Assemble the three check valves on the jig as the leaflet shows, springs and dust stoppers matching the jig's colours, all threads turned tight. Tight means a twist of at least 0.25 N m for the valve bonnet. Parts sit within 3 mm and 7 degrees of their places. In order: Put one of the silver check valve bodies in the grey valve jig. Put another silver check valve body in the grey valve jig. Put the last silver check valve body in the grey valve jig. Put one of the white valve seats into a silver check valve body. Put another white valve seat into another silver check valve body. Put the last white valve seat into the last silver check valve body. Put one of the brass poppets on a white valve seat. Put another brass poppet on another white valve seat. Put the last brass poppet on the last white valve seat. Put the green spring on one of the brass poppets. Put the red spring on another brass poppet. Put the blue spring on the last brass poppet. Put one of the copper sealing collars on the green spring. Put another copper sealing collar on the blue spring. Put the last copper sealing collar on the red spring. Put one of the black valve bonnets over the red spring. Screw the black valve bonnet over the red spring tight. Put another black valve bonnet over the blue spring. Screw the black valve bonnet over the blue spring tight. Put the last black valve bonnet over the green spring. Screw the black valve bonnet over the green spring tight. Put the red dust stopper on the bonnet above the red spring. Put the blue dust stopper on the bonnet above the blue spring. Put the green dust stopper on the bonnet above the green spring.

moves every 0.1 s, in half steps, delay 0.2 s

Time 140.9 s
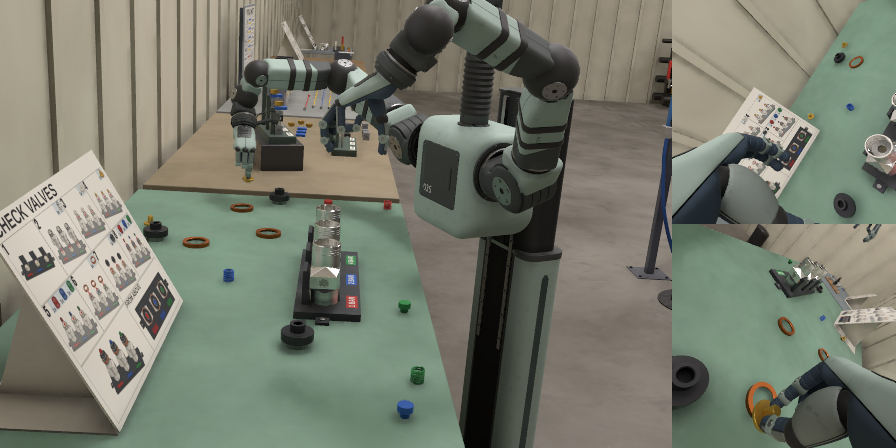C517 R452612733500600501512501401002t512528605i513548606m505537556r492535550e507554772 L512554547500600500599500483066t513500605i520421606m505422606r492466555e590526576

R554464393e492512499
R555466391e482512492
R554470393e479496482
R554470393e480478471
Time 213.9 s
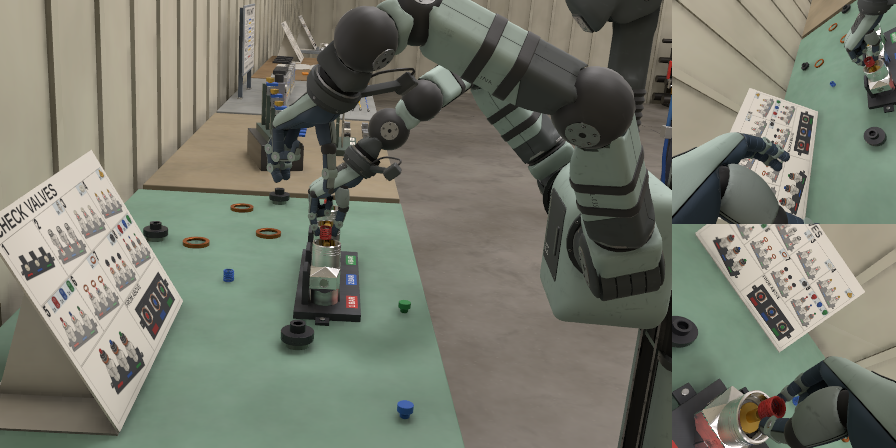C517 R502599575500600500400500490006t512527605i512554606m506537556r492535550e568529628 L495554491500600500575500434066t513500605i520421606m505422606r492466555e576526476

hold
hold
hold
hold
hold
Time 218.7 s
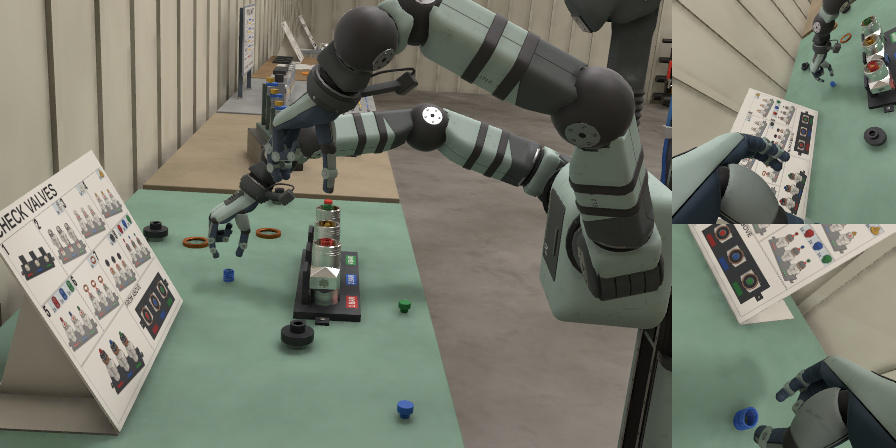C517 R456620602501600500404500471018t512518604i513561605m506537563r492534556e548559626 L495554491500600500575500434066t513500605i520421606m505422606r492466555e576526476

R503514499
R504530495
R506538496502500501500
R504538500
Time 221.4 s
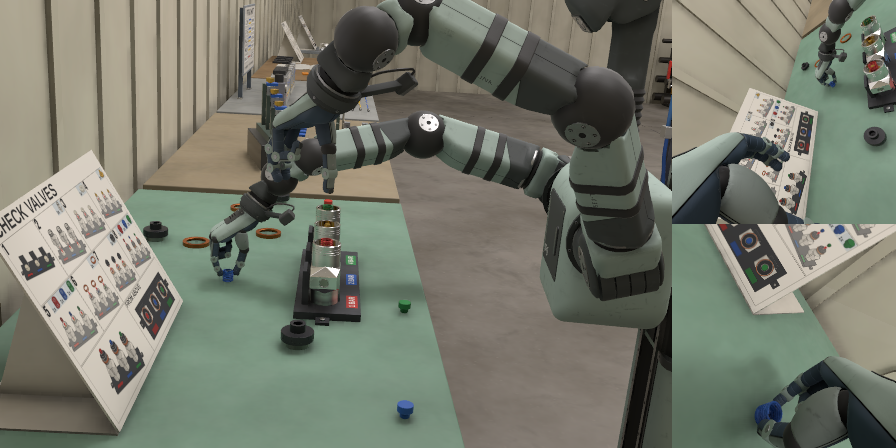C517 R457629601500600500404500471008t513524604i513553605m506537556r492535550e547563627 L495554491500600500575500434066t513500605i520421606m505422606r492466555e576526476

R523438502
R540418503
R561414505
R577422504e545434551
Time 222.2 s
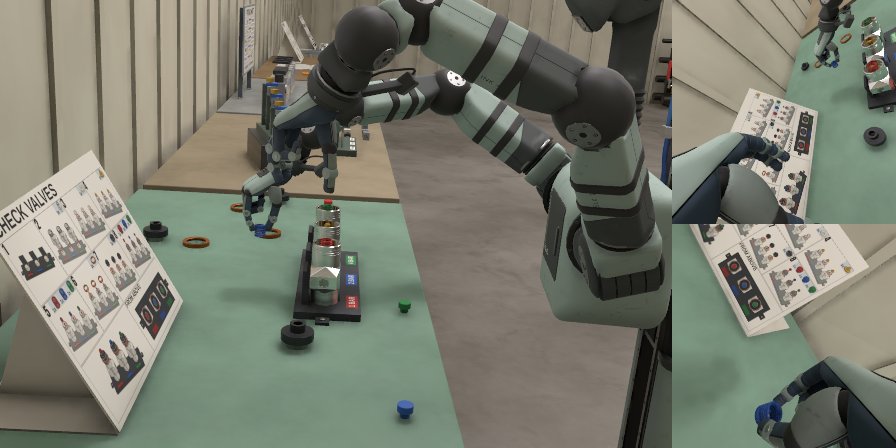C517 R473604601499600500404499471008t513524604i513553605m506537556r492535550e559542639 L495554491500600500575500434066t513500605i520421606m505422606r492466555e576526476

R595446503
R588458504
R564486504
R536510503
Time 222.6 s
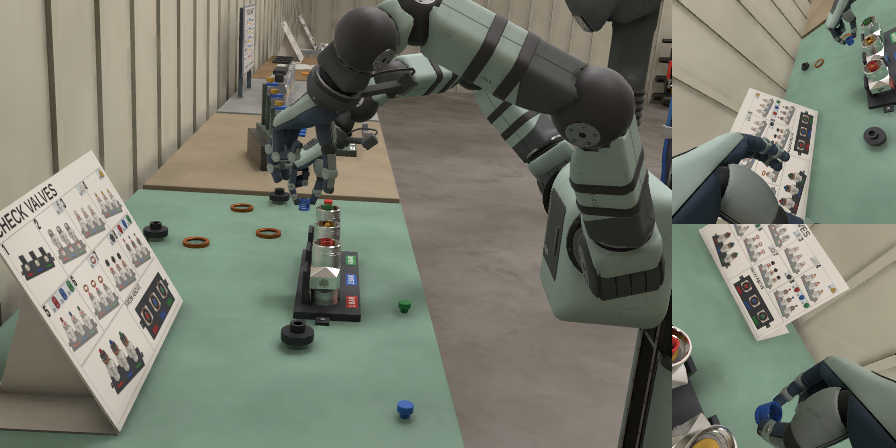C517 R494590601499600500404499471008t513524604i513553605m506537556r492535550e574531648 L495554491500600500575500434066t513500605i520421606m505422606r492466555e576526476

R514512502
hold
hold
hold
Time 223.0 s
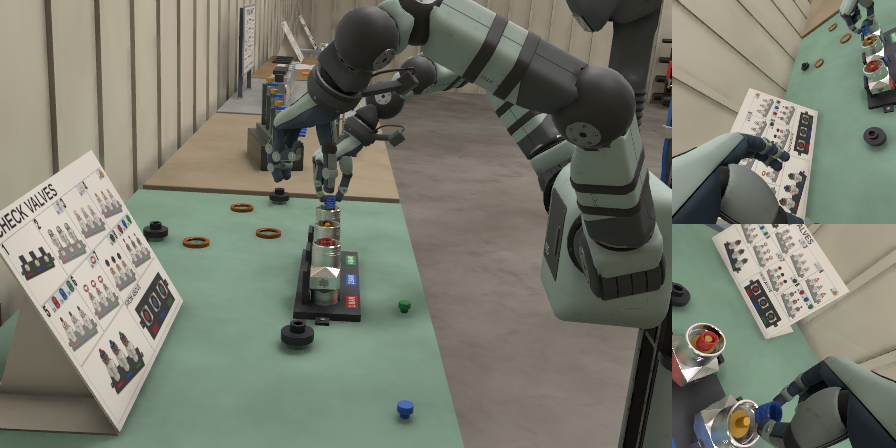C517 R503590602500600500404500471008t513524604i513553605m506537556r492535550e579529652 L495554491500600500575500434066t513500605i520421606m505422606r492466555e576526476

R499516502
R496534505
R496540505498500499500
R499538502
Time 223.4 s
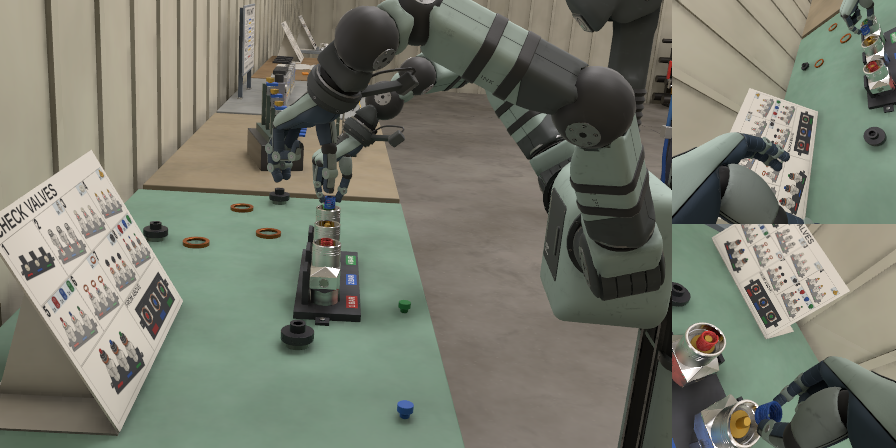C517 R503591601500600500404500471008t513524604i513553605m506537556r492535550e579530652 L495554491500600500575500434066t513500605i520421606m505422606r492466555e576526476

R501530503e485518509
R503520503
R504510502
hold
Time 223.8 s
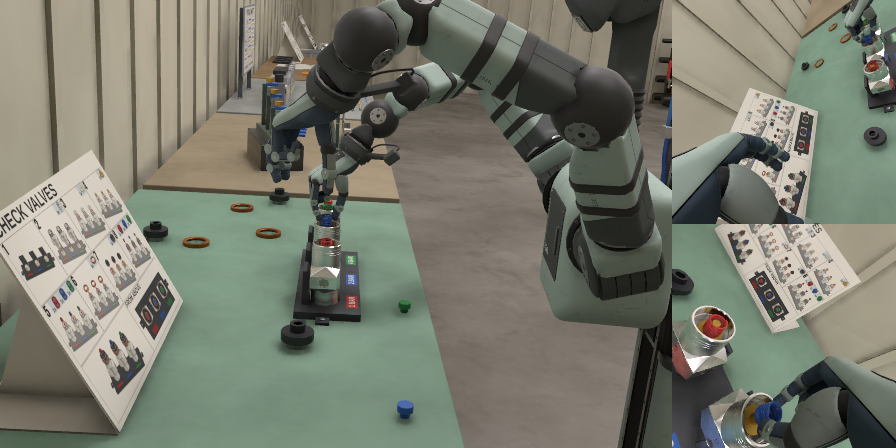C517 R502600602500600500404500471008t513524604i513553605m506537556r492535550e576533654 L495554491500600500575500434066t513500605i520421606m505422606r492466555e576526476

hold
hold
Rt500503499i501497499
Rt500499500i500499500
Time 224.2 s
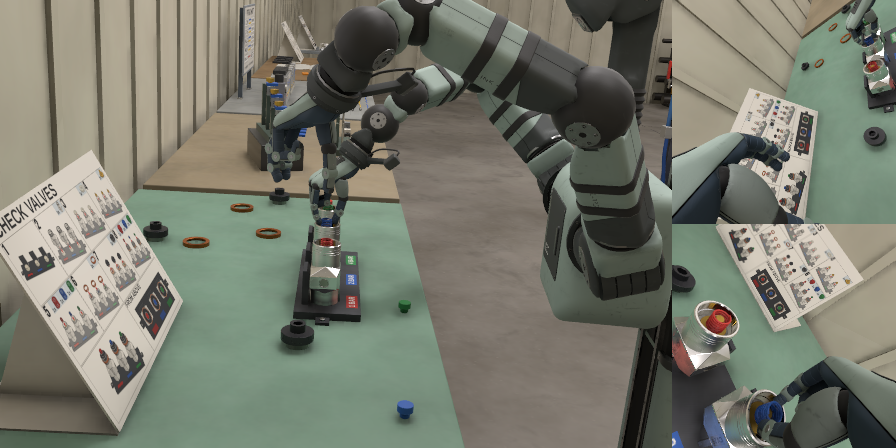C517 R502601602500600500404500471008t513524604i513553605m506537556r492535550e575534654 L495554491500600500575500434066t513500605i520421606m505422606r492466555e576526476

Ri500501500
hold
Rt500499500i500502500
hold
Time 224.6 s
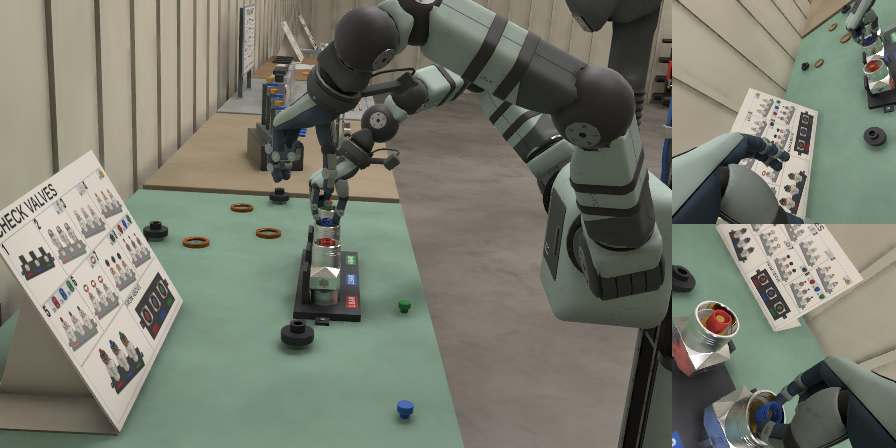C517 R502601602500600500404500471010t513522604i513553605m506537556r492535550e575534654 L495554491500600500575500434066t513500605i520421606m505422606r492466555e576526476

Rt500498500i499503500
Rt500498500i499504500
R502500501t500498500
Ri500504500
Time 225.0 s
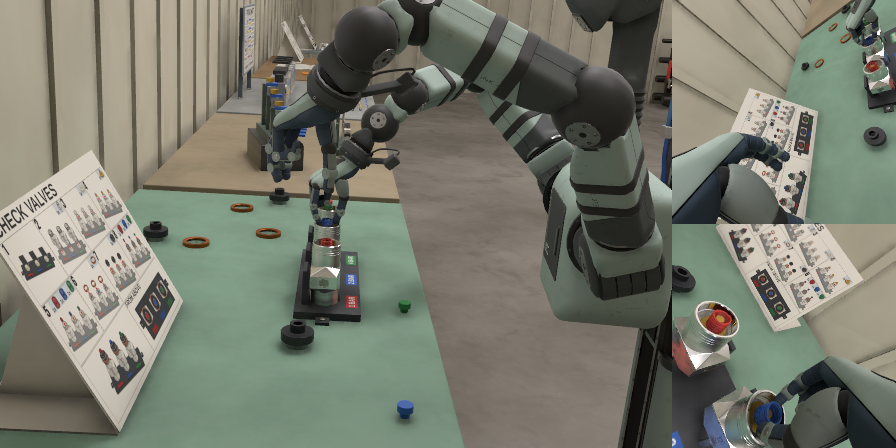C517 R502601602500600500404500471011t512522604i513554605m506537556r492535550e575534654 L495554491500600500575500434066t513500605i520421606m505422606r492466555e576526476

R502494501t501498500i500504501
R502480501i500505501
R502470501t500499500
R502466501t500501500i500501500m500500502r500499502
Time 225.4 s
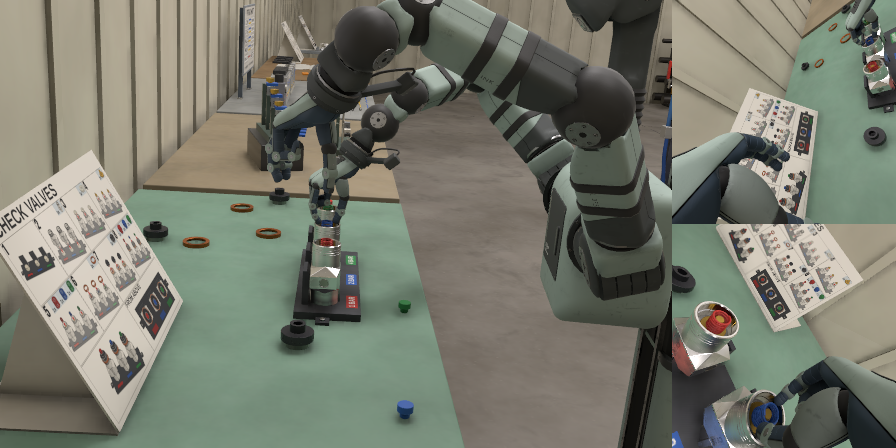C517 R502600602500600500404500471013t513521604i513556605m506537556r492535550e575534654 L495554491500600500575500434066t513500605i520421606m505422606r492466555e576526476

R502472501i500499500m500500504r500499504
Rm500500505r500499504
Rm500500504r500500503
Ri500499500r500500502
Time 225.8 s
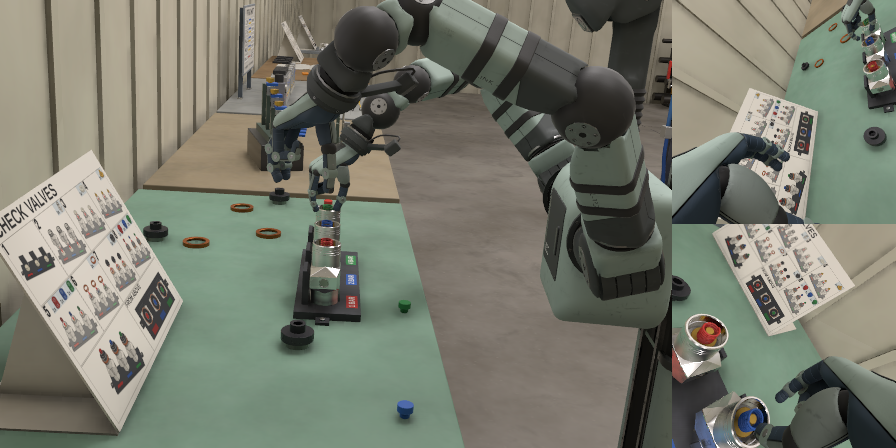C517 R502594602500600500404500471015t513520604i513559606m506537558r492534552e577531653 L495554491500600500575500434066t513500605i520421606m505422606r492466555e576526476

hold
Rm499500501
hold
Rt499497501i500504501m500500504
Rt499488502i501515502m499502518
Rt499477500i504524500m499520535
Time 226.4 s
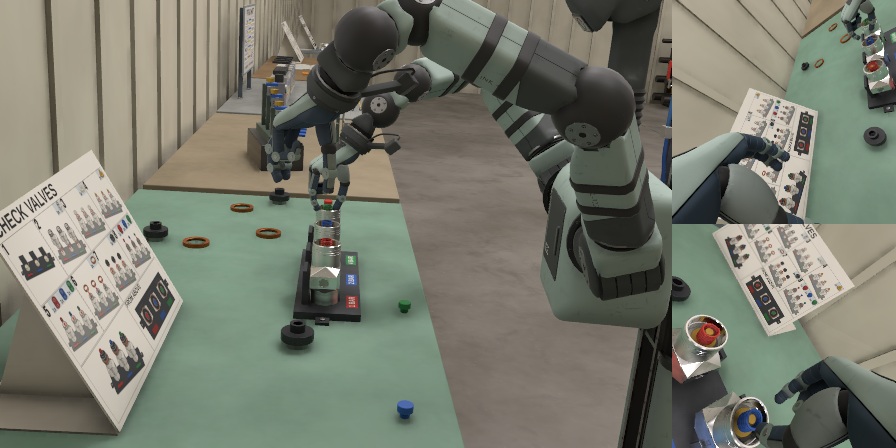C517 R502594602500600500404500471014t513521604i513558606m505536562r492534555e577531653 L495554491500600500575500434066t513500605i520421606m505422606r492466555e576526476

Rt500474498i506522498m498547537
Rt501480497i505517497m501546524
Ri504509498m501534508
Rm502515500
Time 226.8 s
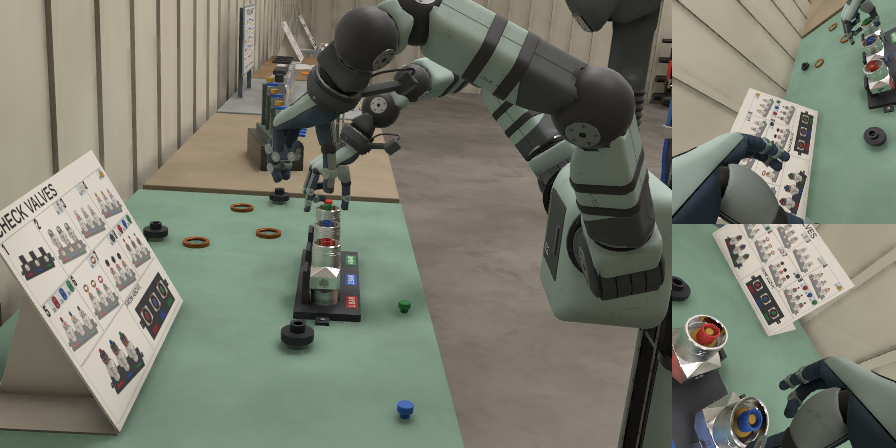C517 R502594602500600500404500471054t512501605i516580606m504554598r492534555e577531653 L495554491500600500575500434066t513500605i520421606m505422606r492466555e576526476

Rt500498500
Rm500503500
hold
R501498503t500502501i500498501m500497500
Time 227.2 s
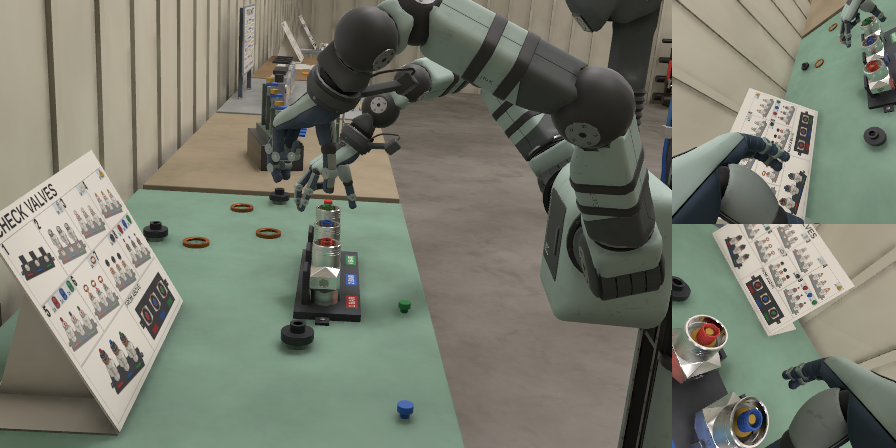C517 R502594602500600500404500471081t513489603i520589604m505588605r492534555e577531653 L495554491500600500575500434066t513500605i520421606m505422606r492466555e576526476

R494492519t500505501i500495501m500493500
R486488542500502500500t500506501i500492501m500490500
R470484572500506500500t500507501i500495500m500495500
R458484600500508500500t500506500i500496500m500495500
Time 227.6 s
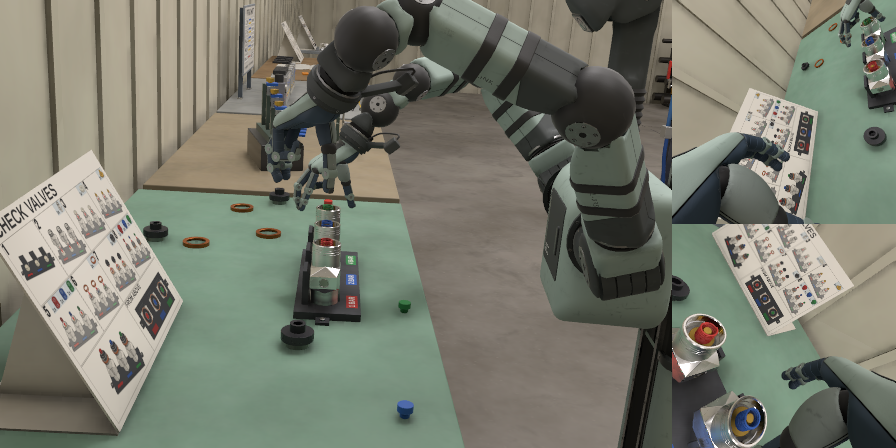C517 R501594604500600500404500471081t513491604i520587605m505586605r492534555e578531654 L495554491500600500575500434066t513500605i520421606m505422606r492466555e576526476

R452490612500508500500t500502500i499500500m500499500
R451500616499508502500t500506501i500497501m500496500r500500499
R452510614499506502500t500502500i500498500m500499500r500500501
R452518612502506501500t500504500m500498500r499500500e474534510
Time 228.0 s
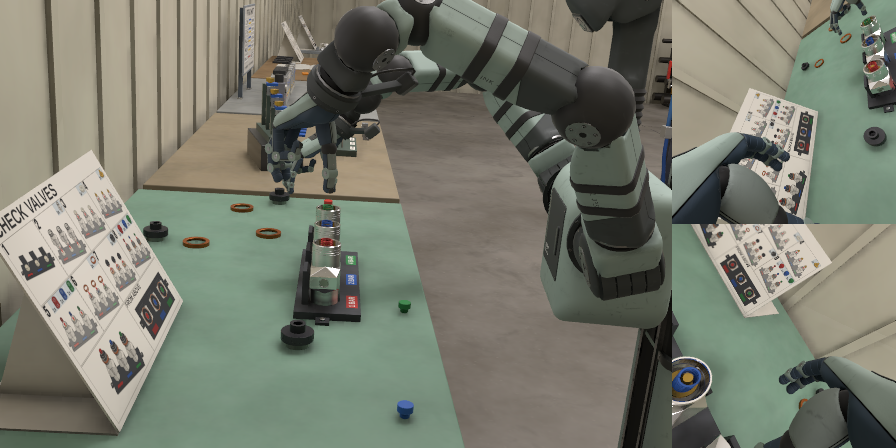C517 R492591623500600500403500476069t513499604i520580605m505580605r492534555e579534658 L495554491500600500575500434066t513500605i520421606m505422606r492466555e576526476

R453526611502508501500t500499499i500502499m500501500r500500501e464540506
R453538606500508500500t500499500i500501500m500499500
R455552602500508500500i500499500m500501500
R459564593502508501500
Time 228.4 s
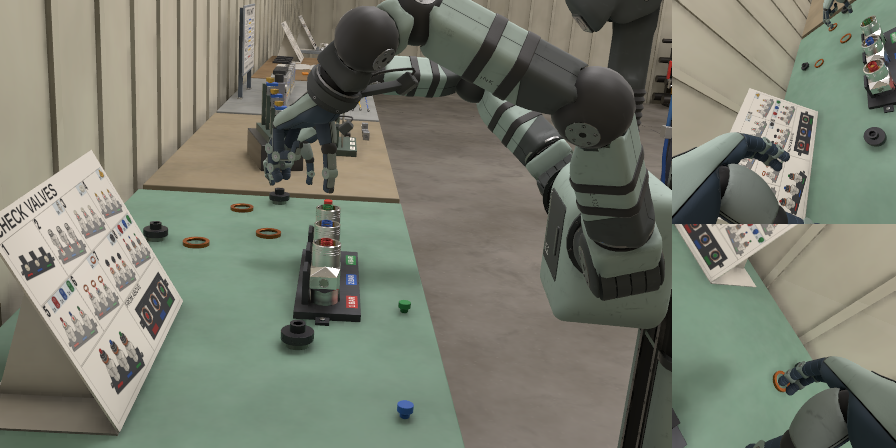C517 R481595648500600500402500481064t513502605i520579605m505578605r492534555e574541661 L495554491500600500575500434066t513500605i520421606m505422606r492466555e576526476

R465580579501508503500i500499500
R474588563501508503500
R487576540
R495552515499504502500m500499500
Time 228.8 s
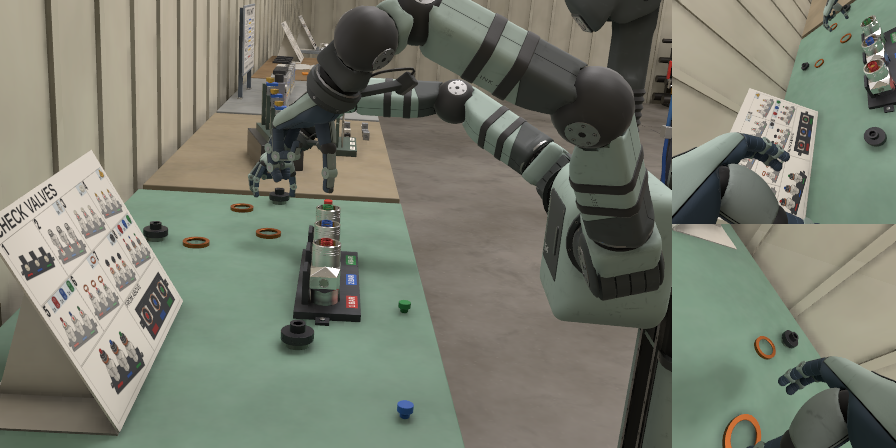C517 R471609669500600500401500487065t513501605i520578605m505579605r492534556e565553661 L495554491500600500575500434066t513500605i520421606m505422606r492466555e576526476

R501524503
R503506499
hold
hold
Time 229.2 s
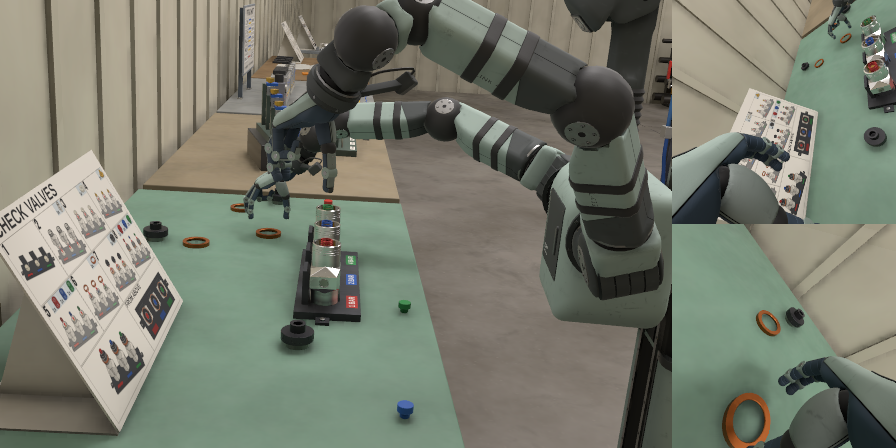C517 R469622675500600500400500490065t513501605i520578605m505578605r492534556e562561662 L495554491500600500575500434066t513500605i520421606m505422606r492466555e576526476

hold
hold
R503498497
hold
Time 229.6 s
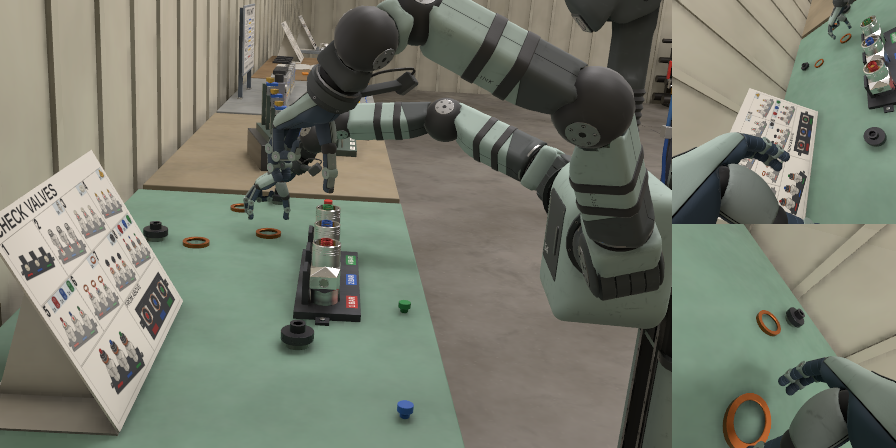C517 R469622674500600500400499490065t513501605i520578605m505578605r492534556e562561662 L495554491500600500575500434066t513500605i520421606m505422606r492466555e576526476

hold
hold
R503510499
R501524498501500503500
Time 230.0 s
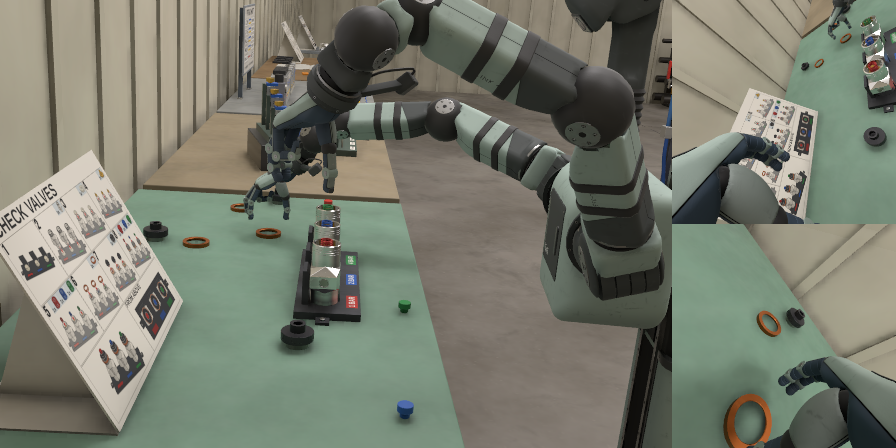C517 R469622674499600500400499490065t513501605i520578605m505578605r492534556e562561662 L495554491500600500575500434066t513500605i520421606m505422606r492466555e576526476

R501536498
R503540499
R503532499
R503518499
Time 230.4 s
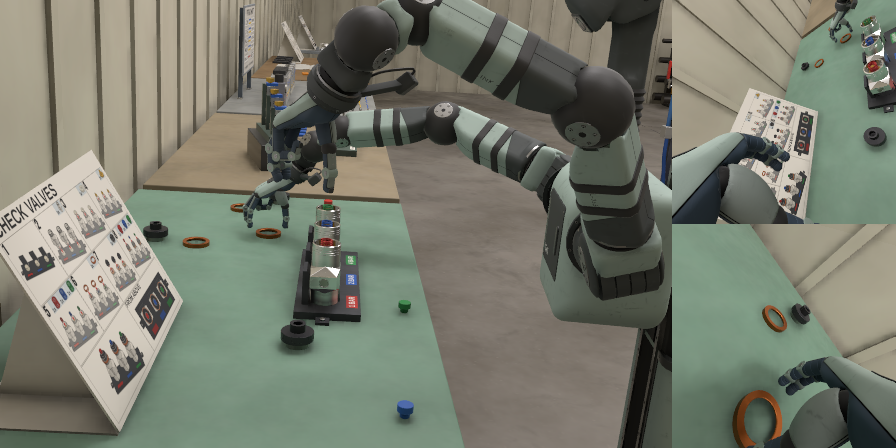C517 R469628674499600500400499490065t513501605i520578605m505578605r492534556e562563663 L495554491500600500575500434066t513500605i520421606m505422606r492466555e576526476

R503506499
hold
hold
R502504501i500499500m500498500
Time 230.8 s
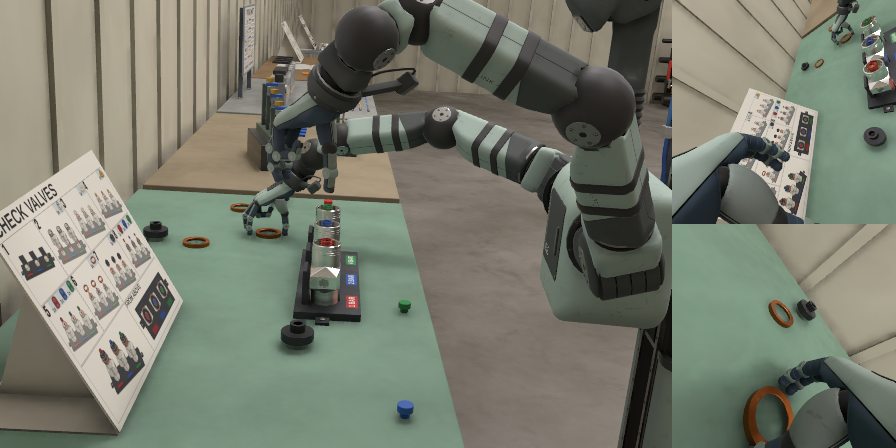C517 R469631674498600500400498490065t512500605i520578605m505578605r492534556e561565663 L495554491500600500575500434066t513500605i520421606m505422606r492466555e576526476

Rt500504500i500496500m500495500
hold
Ri500496500m500495500
Rt500505500i500496500m500495500
Rt500505500i500496500m500495500
Ri500496500m500495500
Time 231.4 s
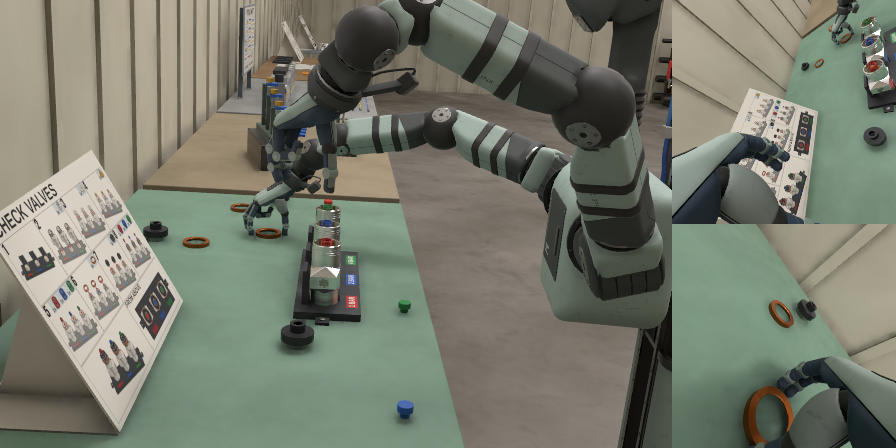C517 R469631674498600500400498490061t512501604i520574605m505574605r492534556e561566663 L495554491500600500575500434066t513500605i520421606m505422606r492466555e576526476

Rt500506500i500495500m500495500
Rt500506500i500495500m500495500
Rt500501500i500495500m500501500
Ri500495500m500501500
Rt500506501i500499500m500498500r500500499
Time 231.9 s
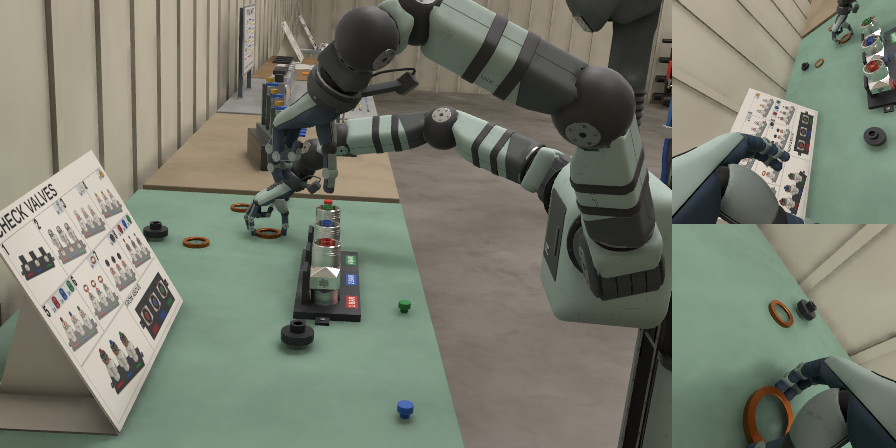C517 R468631674498600500400498490053t512503604i520568606m505569605r492534556e561566663 L495554491500600500575500434066t513500605i520421606m505422606r492466555e576526476

Rt500509501i500498500m500496500r500500498
Rr500500497
Rt501508500
Rr500500498
Rr500500498
hold
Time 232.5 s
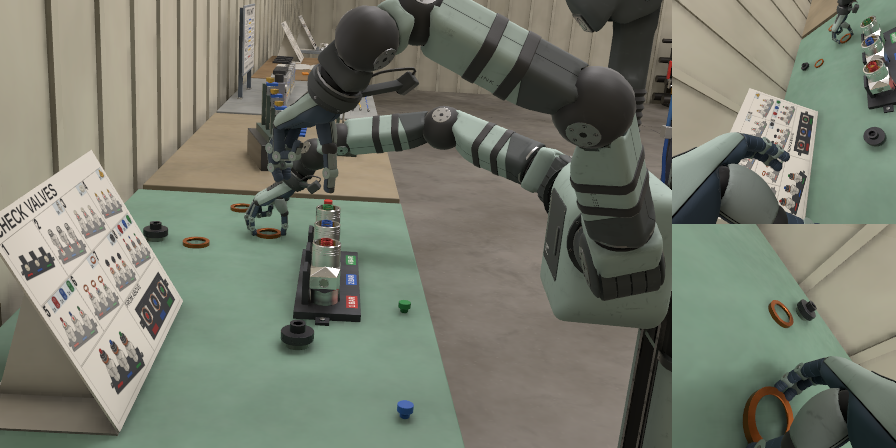C517 R469631674498600500400498490052t512504605i520568606m505568605r492534552e561566663 L495554491500600500575500434066t513500605i520421606m505422606r492466555e576526476

R504496500
R504482500r500501499
R507456494
R514432484
R529418465
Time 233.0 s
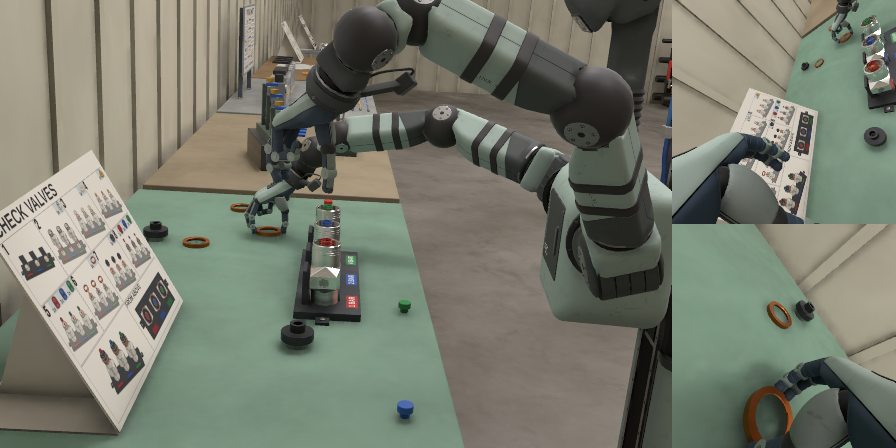C517 R469629674499600500400499490052t513504604i520568606m505569606r492534551e562565663 L494554491500600500575499434066t513500605i520421606m505422606r492466555e576526476

R543416447e541442512
R553422434
R556430428501502498500
R557434425
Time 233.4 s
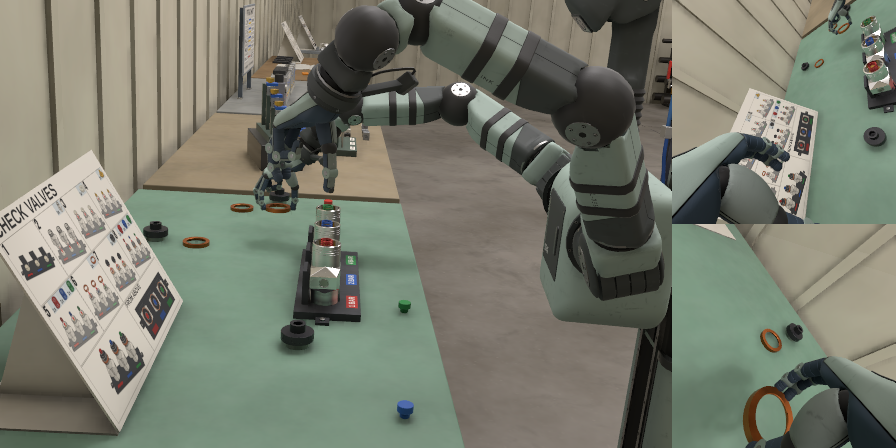C517 R475612665498600500400498490052t513504604i520568606m505569606r492535550e569553665 L495554491500600500575500434066t513500605i520421606m505422606r492466555e576526476

R560438424499500497500
R561440422
R562444420
R562452420
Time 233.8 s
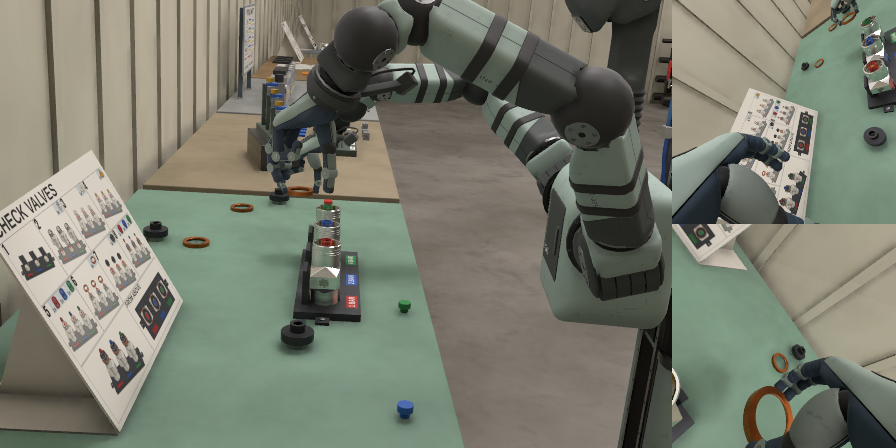C517 R488598648499600500400499491052t513504604i520568606m505569606r492535550e579542666 L495554491500600500575500434066t513500605i520421606m505422606r492466555e576526476

R557462425501500498500
R541486446e508488492
R524508471
R511512490
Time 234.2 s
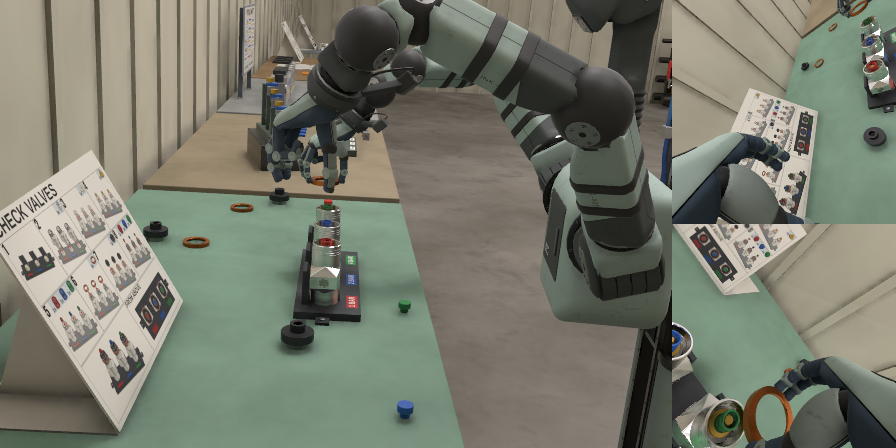C517 R500588631499600501400499491052t513504604i520568606m505569606r492535550e586534664 L495554491500600500575500434066t513500605i520421606m505422606r492466555e576526476

hold
hold
hold
R500516500499500502500
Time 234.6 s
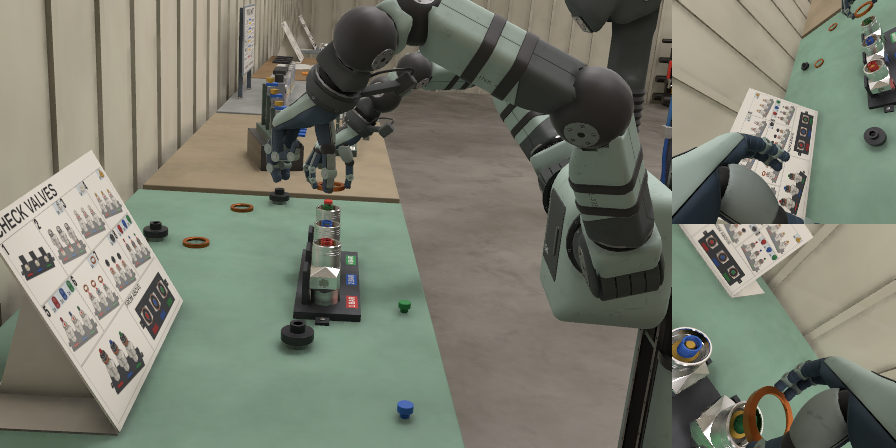C517 R502590629500600501400500491052t513504604i520568606m505569606r492535550e586534664 L495554491500600500575500434066t513500605i520421606m505422606r492466555e576526476

R498536504498500504500
R498544504
R501540503
R502532501499500502500
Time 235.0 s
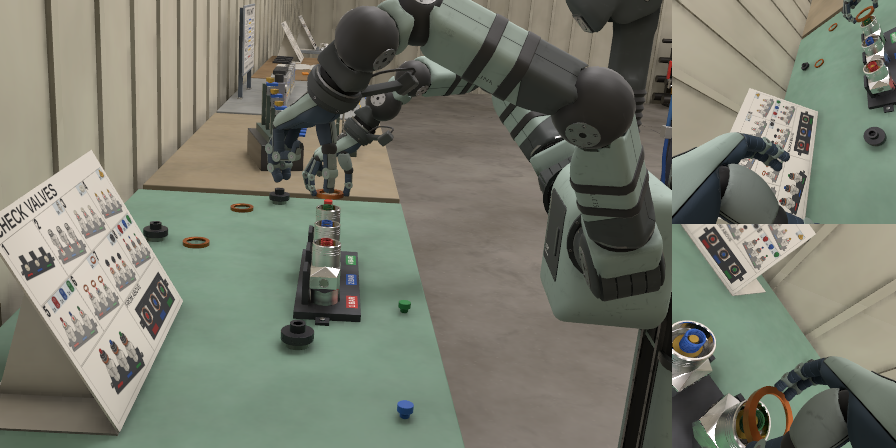C517 R502595629499600500400499491052t513504604i520568606m505569606r492535550e586535665 L495554491500600500576500434066t513500605i520421606m505422606r492466555e576526476

R503522499
R503510499
R502502501
hold
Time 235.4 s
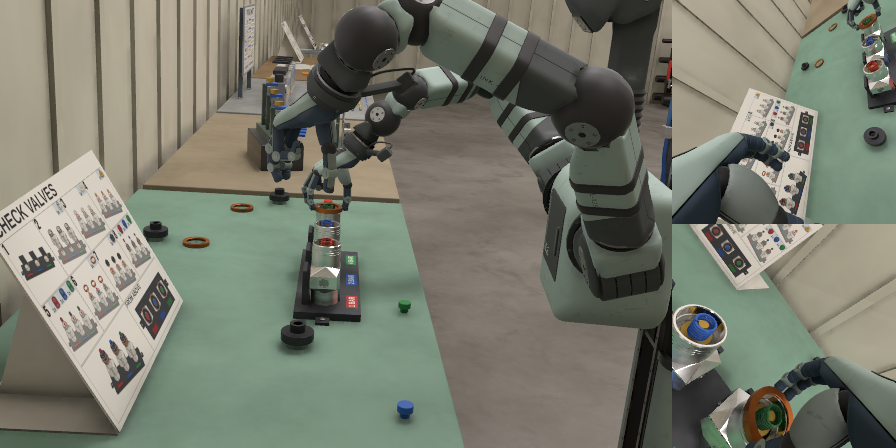C517 R502602629498600500400498491052t513504604i520568606m505569606r492535550e584538667 L495554491500600500575500434066t513500605i520421606m505422606r492466555e576526476

hold
Rt500503500i500499500m500498500
Rt500501500i500500501m500500501
Rt500499500i500501500m500501500
hold
Rt500499500i500501499m500501499
Rt500499500i500502500m500502500
Rt500495500i500506500m500505500
Ri500508500m500508500r500499502
Rt500498500r500499504
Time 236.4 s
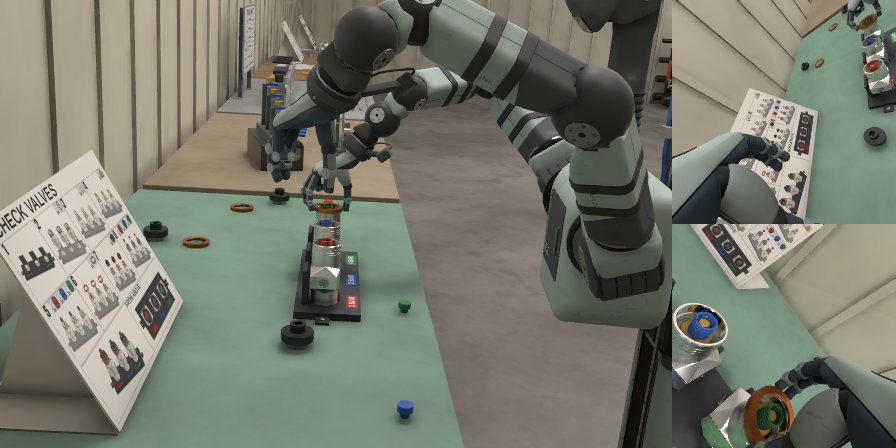C517 R501602629498600500400498491056t513502604i520570606m505571606r492535550e584538667 L495554491500600500575500434066t513500605i520421606m505422606r492466555e576526476

Rt500501500
R502490501t500502500m500501500r500500503
R502476501t500502500
R511462516
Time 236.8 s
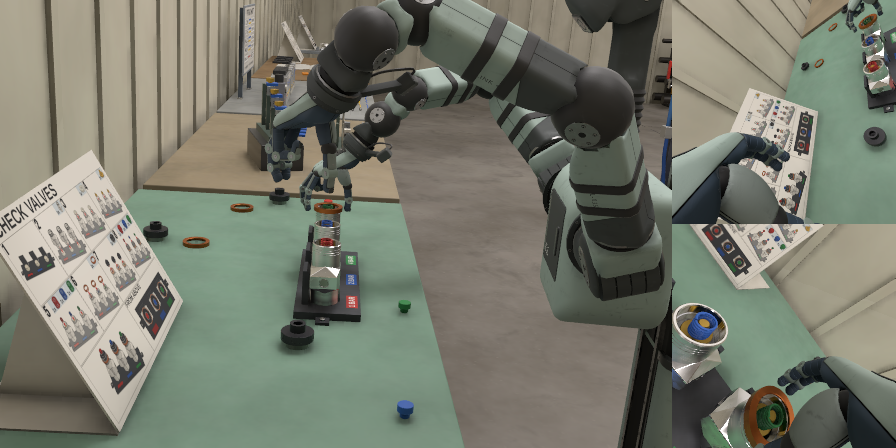C517 R501602629498600500400498491066t513499604i520577606m505578606r492534554e584538667 L495554491500600500575500434066t513500605i520421606m505422606r492466555e576526476

R525454546500504500500
R538458576499506497500
R546470593499506497500
R550484601501508498500e556530547
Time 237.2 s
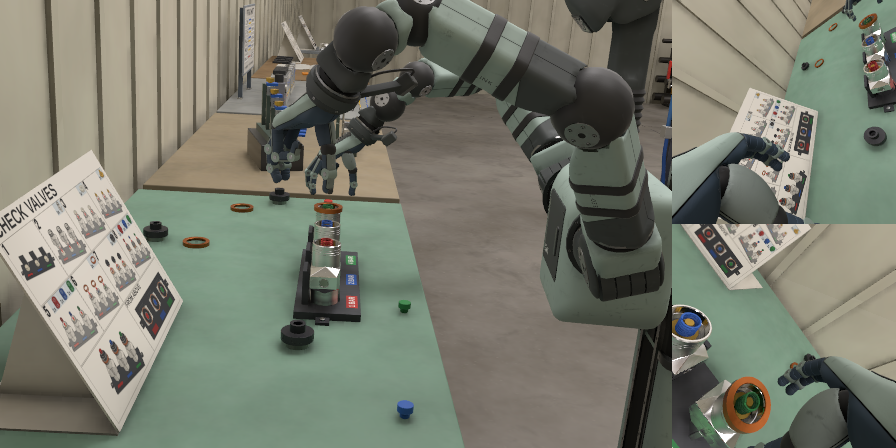C517 R505594636498600500400498493065t513500604i520577606m505578606r492534555e589537669 L495554491500600500575500434066t513500605i520421606m505422606r492466555e576526476

R549492602501508498500e550546550
R548498600501508498500e545552546
R547506595501506498500e542550538
R538514576501506498500
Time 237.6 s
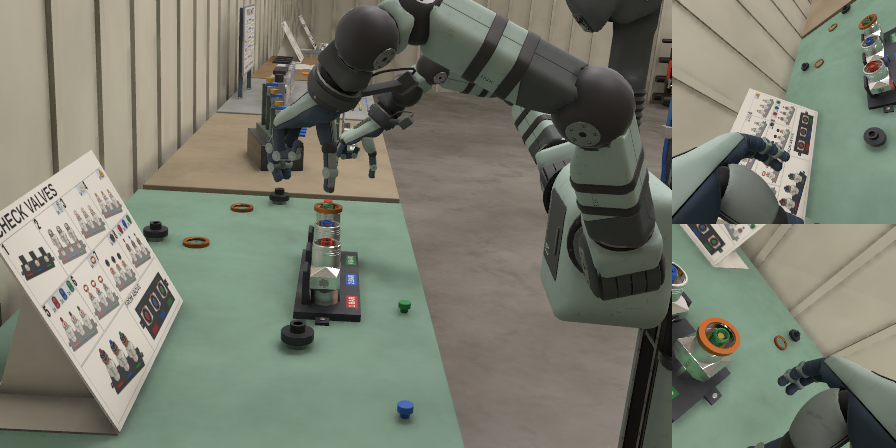C517 R515590658499600499400499498065t513500604i520577606m505578606r492534555e602544679 L495554491500600500575500434066t513500605i520421606m505422606r492466555e576526476

R524522545
R512520518501502498500
R505510504
hold
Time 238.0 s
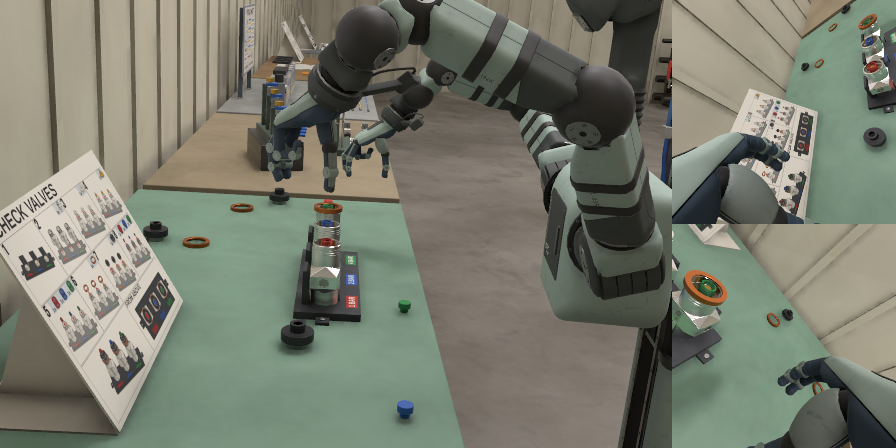C517 R522594672500600499400500502065t513500604i520577606m505578606r492534555e610553686 L495554491500600500575500434066t513500605i520421606m505422606r492466555e576526476

hold
hold
B501498503
B503494513
B507487528
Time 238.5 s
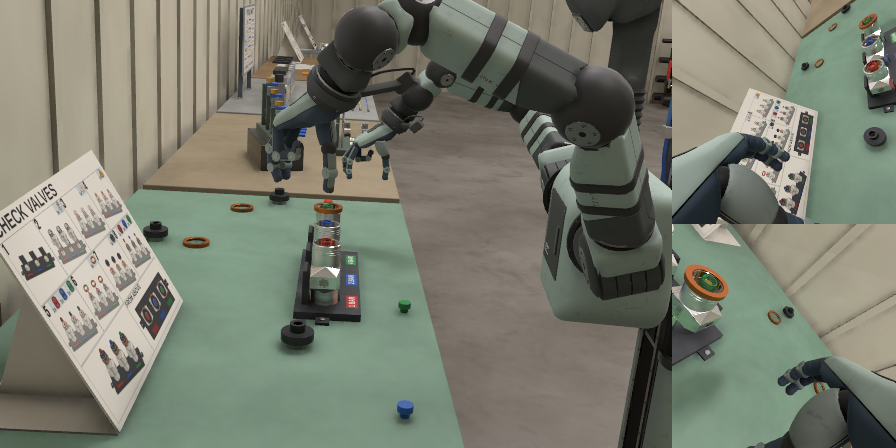C517 R522595672500600500400500502065t513500604i520577606m505578606r492534555e610554686 L495554491500600500575500434066t513500605i520421606m505422606r492466555e576526476

B511481541
B514476553
B517472562
B519468569
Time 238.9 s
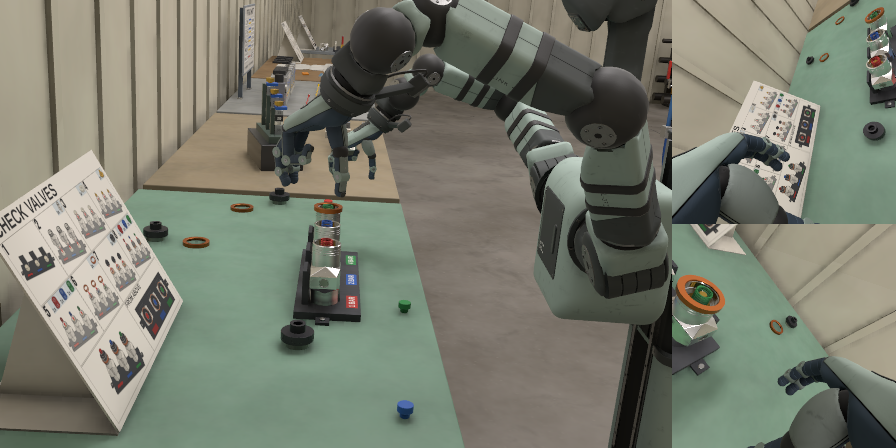C517 R512595668500600500400500494065t513500604i520577606m505578606r492534555e598554690 L499554486500600500580500440066t513500605i520421606m505422606r492466555e580526477

B519467572
B519467572
B519469569
B517472563
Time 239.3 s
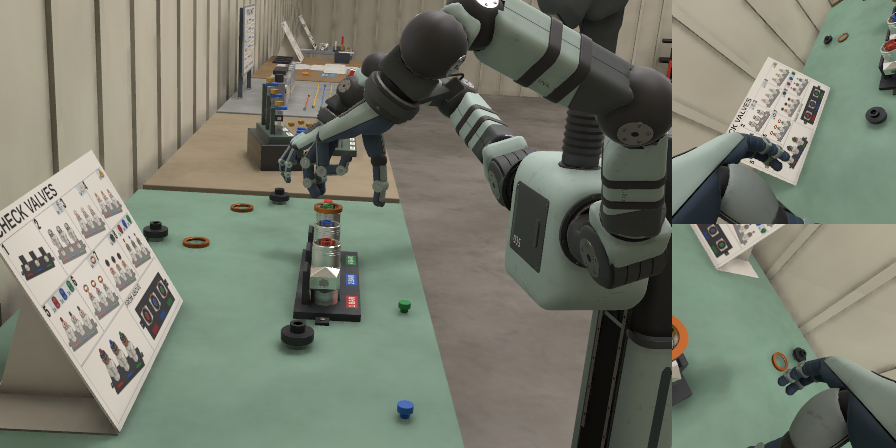C517 R486595657501600500403501474065t513500604i520577606m505578606r492534555e566554695 L510554476500600500591500458066t513500605i520421606m505422606r492466555e592526483

B515475555
B512480544
B508486530
B504493516
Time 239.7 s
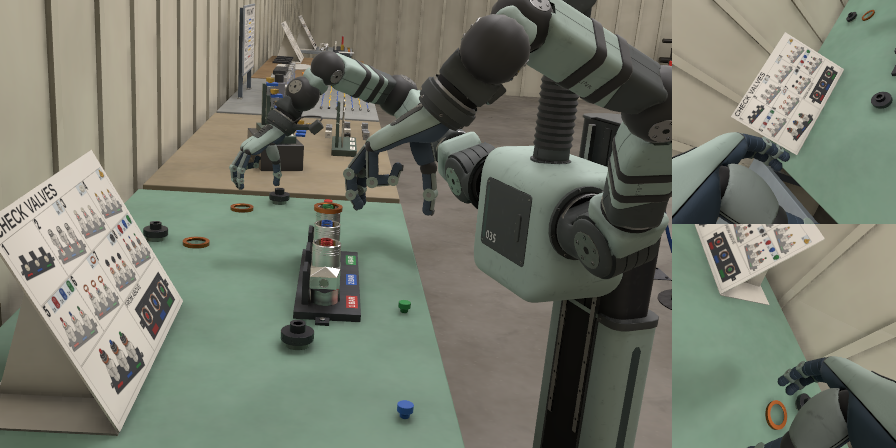C517 R464595641501600500410501456065t513500604i520577606m505578606r492534555e536554693 L522554467500600500597500476066t513500605i520421606m505422606r492466555e602526491

hold
hold
hold
hold
